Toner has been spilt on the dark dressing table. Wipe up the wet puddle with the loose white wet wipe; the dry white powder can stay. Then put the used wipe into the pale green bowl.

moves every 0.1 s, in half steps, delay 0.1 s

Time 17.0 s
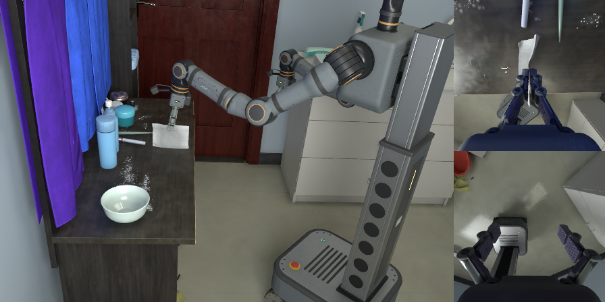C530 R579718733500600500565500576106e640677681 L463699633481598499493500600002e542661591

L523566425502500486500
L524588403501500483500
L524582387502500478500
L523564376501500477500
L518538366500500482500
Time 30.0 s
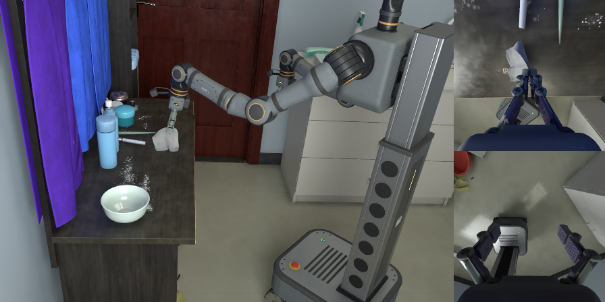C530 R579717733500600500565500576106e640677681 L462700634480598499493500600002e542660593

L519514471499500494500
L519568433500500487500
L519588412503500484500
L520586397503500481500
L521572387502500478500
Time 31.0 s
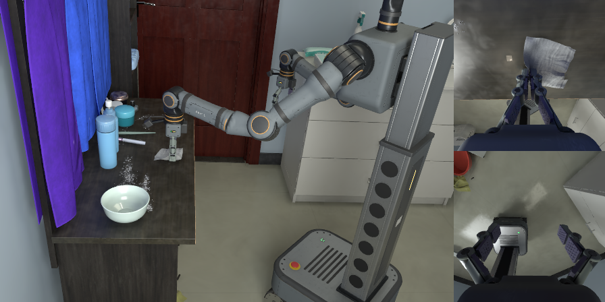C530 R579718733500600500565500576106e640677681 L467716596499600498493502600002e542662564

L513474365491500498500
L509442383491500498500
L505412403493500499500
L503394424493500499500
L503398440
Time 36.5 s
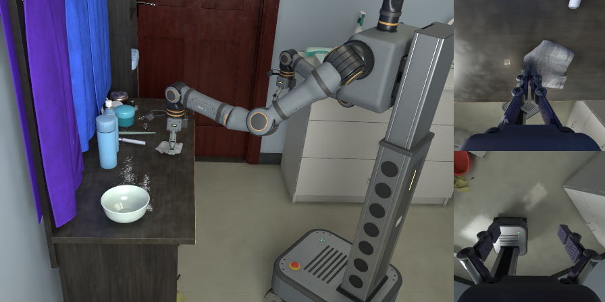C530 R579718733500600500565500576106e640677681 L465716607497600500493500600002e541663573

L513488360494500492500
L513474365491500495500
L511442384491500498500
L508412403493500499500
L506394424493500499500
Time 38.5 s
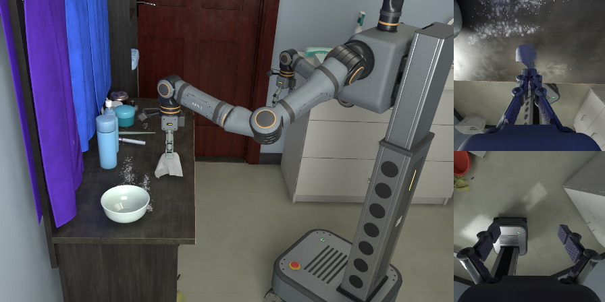C530 R579718733500600500565500576106e640677681 L467696573501600493493507599002e540649543

hold
hold
hold
hold
hold
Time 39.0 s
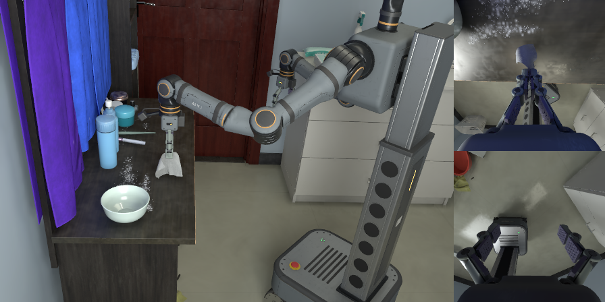C530 R579718733500600500565500576106e640677681 L467696573501600493493507599002e540649543

hold
hold
hold
hold
L514522524502500501500
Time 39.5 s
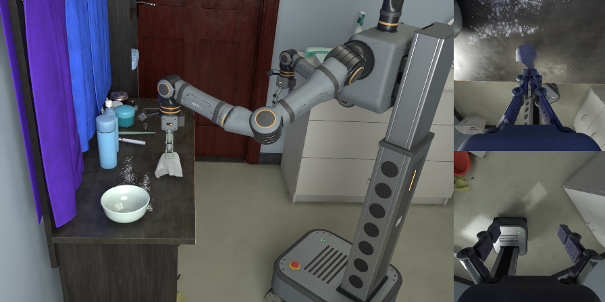C530 R579718733500600500565500576106e640677681 L467696573501600493493507599002e540649543

L526550550
L538576576504500501500
L542588587506500499500
L539584600507500501500
L533572611509500502500
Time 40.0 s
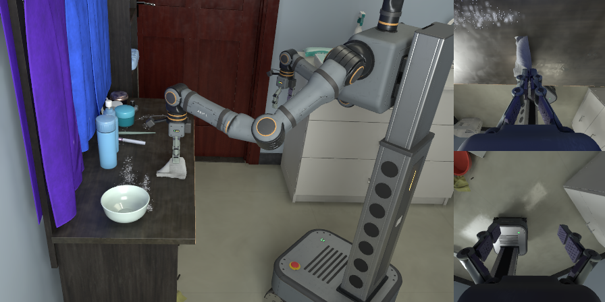C530 R579718733500600500565500576106e640677681 L473710587500600496493505600002e544660551

L518546625507500504500
L507520636506500508500
L499504642503500515500
L497494644501500521500
L496486642499500526500
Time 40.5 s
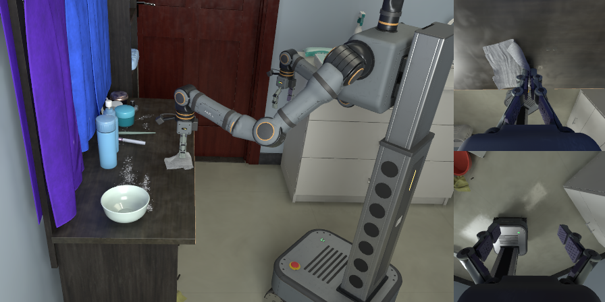C530 R579717733500600500565500576106e640677681 L475716614494600499493501600002e548669572

L493472637499500526500
L490442619499500523500
L489412598499500520500
L490394578499500517500
L490402556500500513500
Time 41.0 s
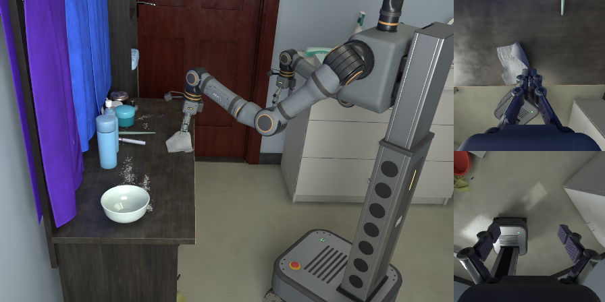C530 R579718733500600500565500576106e640677681 L473702640477597498492500600002e550668593

L493454515502500504500
L494514469501500496500
L496566429502500488500
L497588409503500484500
L499586395503500481500
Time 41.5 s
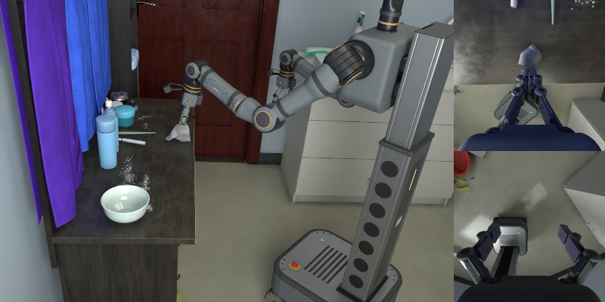C530 R579718733500600500565500576106e640677681 L471708631482598499492500600002e548667589

L501572386502500478500
L506544375502500476500
L508522366502500476500
L511506358498500480500
L511498358496500486500
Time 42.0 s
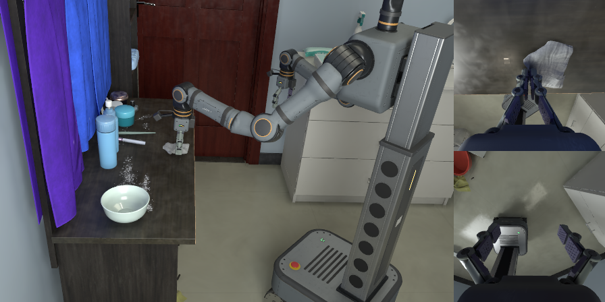C530 R579718733500600500565500576106e640677681 L472716608497600500493500600002e545666569

L513488360492500494500
L510472366493500496500
L502442382491500498500
L495412402493500499500
L490396424493500499500
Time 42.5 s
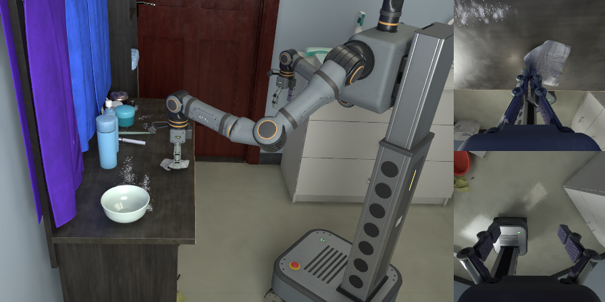C530 R579717733500600500565500576106e640677681 L472709581500600495493505600002e544657546

L490398440
L494428461
hold
hold
hold
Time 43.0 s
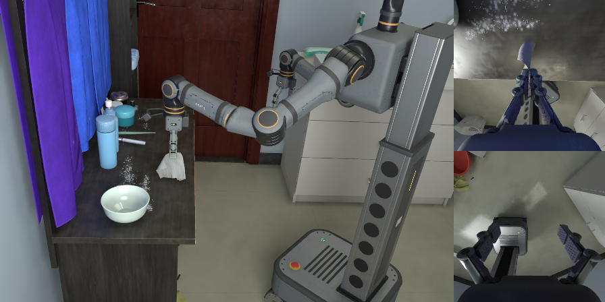C530 R579717733500600500565500576106e640677681 L470696573500600493493507599002e542648539

L503496500
hold
hold
hold
hold
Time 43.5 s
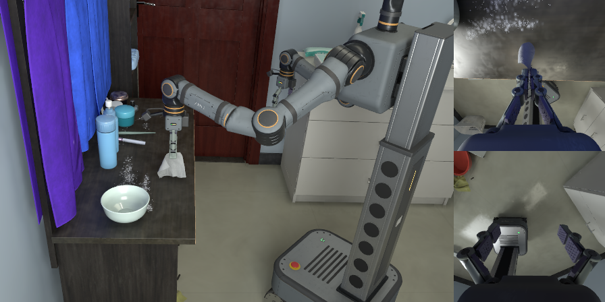C530 R579717733500600500565500576106e640677681 L470696573500600493493507599002e542648539

hold
hold
hold
hold
hold
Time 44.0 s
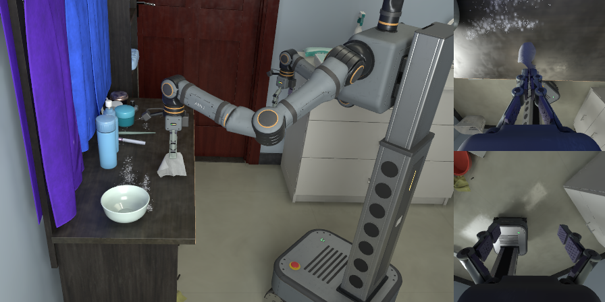C530 R579718733500600500565500576106e640677681 L470696573500600493493507599002e542648539

hold
hold
hold
hold
hold
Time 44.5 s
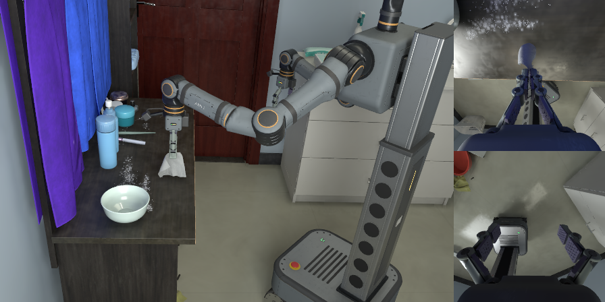C530 R579717733500600500565500576106e640677681 L470696573500600493493507599002e542648539

hold
hold
hold
hold
hold
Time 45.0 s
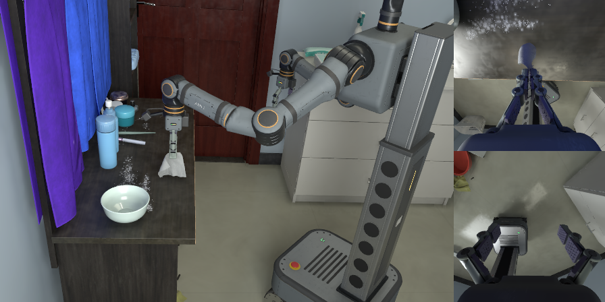C530 R579717733500600500565500576106e640677681 L470696573500600493493507599002e542648539

L515524520
L525554542503500500500
L536582564
L535592576504500501500
L533584592506500502500
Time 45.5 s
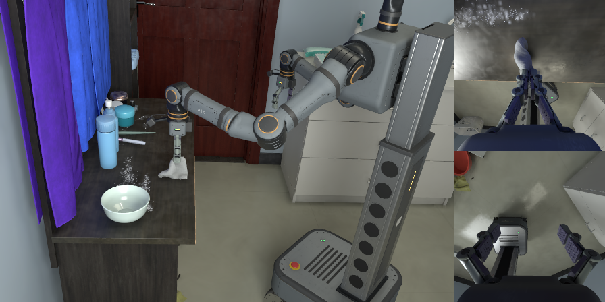C530 R579717733500600500565500576106e640677681 L474707582501600494493506600002e545656545

L524566606509500502500
L511540621509500502500
L502518632508500506500
L496502640505500512500
L496494640502500520500
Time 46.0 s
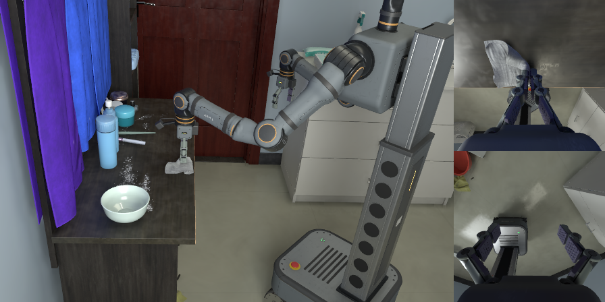C530 R579717733500600500565500576106e640677681 L477716606498600499492501600002e547667565

L494486638499500523500
L495470631498500524500
L493440614499500523500
L493410593499500520500
L491396573500500516500
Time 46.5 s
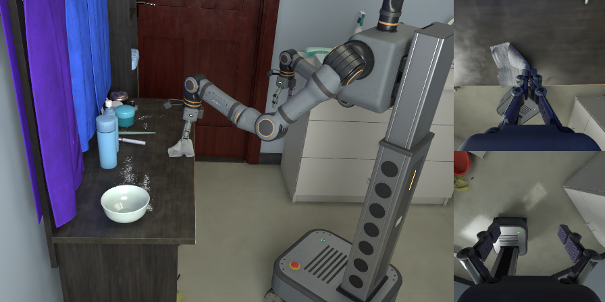C530 R579718733500600500565500576106e640677681 L475709632483598498492500600002e550670586

L492404553501500511500
L495456512500500503500
L499516470501500496500
L499566432500500487500
L501588412503500484500
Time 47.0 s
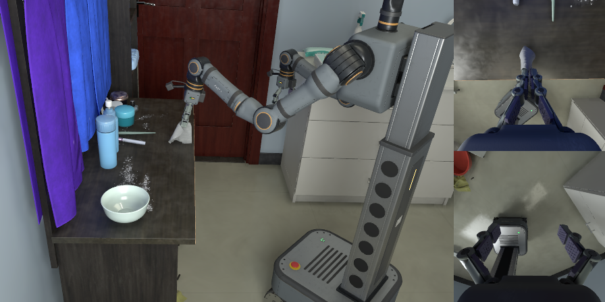C530 R579718733500600500565500576106e640677681 L474702634481598498492500600002e549668588

L502586395503500481500
L505572385502500478500
L507544373501500477500
L509522364501500477500
L511504358497500485500
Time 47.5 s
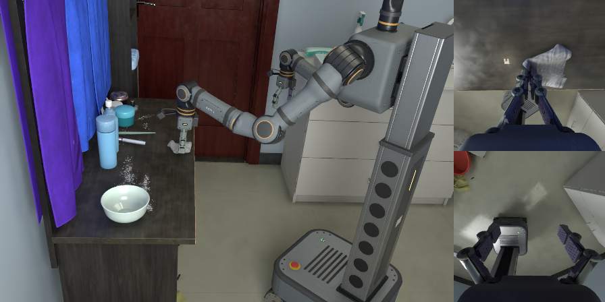C530 R579718733500600500565500576106e640677681 L474716607497600500493500600002e546667569

L513496357495500491500
L511488358493500496500
L508472366491500498500
L498442384491500498500
L491412404493500499500
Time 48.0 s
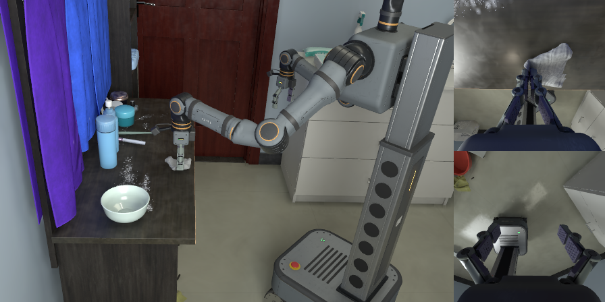C530 R579717733500600500565500576106e640677681 L475711579500600495493505600002e546658544

L485396425493500499500
L486398439
L491428461
L497460479
hold
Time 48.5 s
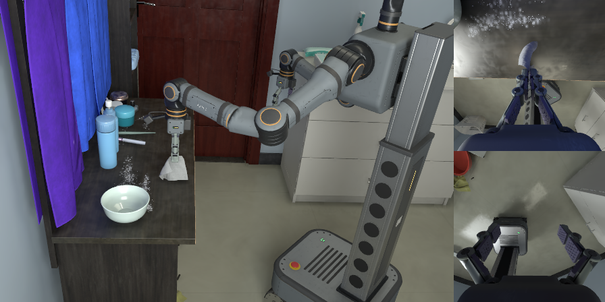C530 R579717733500600500565500576106e640677681 L472696570500600492493508599002e543644535

hold
hold
hold
hold
hold
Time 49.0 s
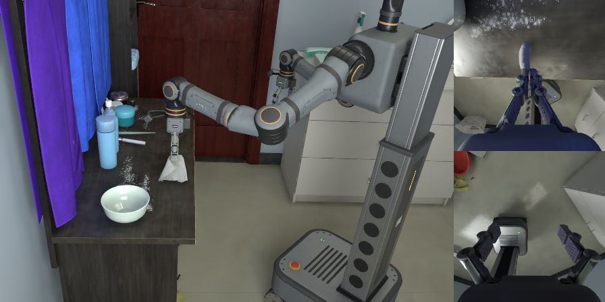C530 R579717733500600500565500576106e640677681 L472696570500600492493508599002e543644535

hold
hold
hold
hold
hold
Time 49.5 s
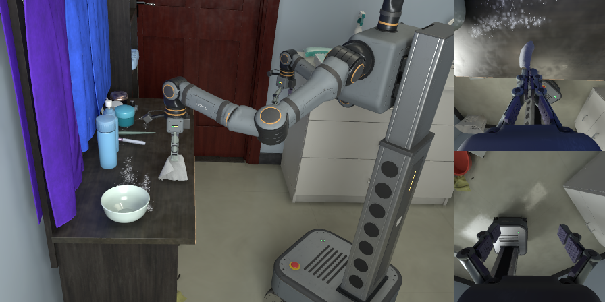C530 R579718733500600500565500576106e640677681 L472696570500600492493508599002e543644535

hold
hold
hold
hold
hold
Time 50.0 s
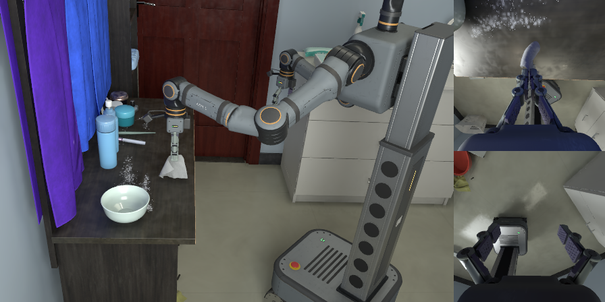C530 R579718733500600500565500576106e640677681 L472696570500600492493508599002e543644535

hold
hold
hold
hold
hold
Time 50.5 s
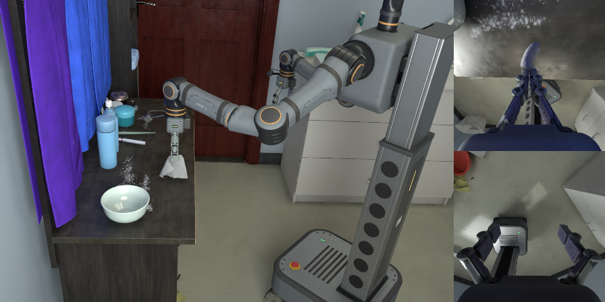C530 R579718733500600500565500576106e640677681 L472696570500600492493508599002e543644535

hold
hold
hold
hold
hold
